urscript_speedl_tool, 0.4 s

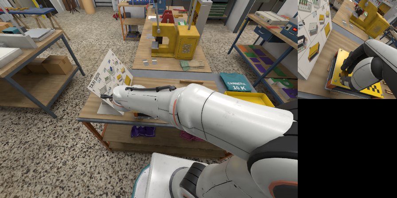R -76 569 426, -1 100 9, 27 -8 96, 16, tips 20 44 177, 34 81 178, 8 82 177, -14 61 79, -31 59 72. Base. Head 11 51. Camera 708, 0 78 63, 100 0 0

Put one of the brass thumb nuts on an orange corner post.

speedl(in_tool([0.007, -0.033, 0.037, 0.01, 0.01, -0.05]), a=5)
rq_move(254)
set_thumb([0.000, 0.000, 0.000])
set_index([0.000, 0.000, 0.000])
set_middle([0.000, 0.000, 0.000])
set_ring([0.000, 0.000, 0.000])
set_little([0.000, 0.000, 0.000])
set_base([0.000, 0.000, 0.000])
set_head([0.00, 0.00])
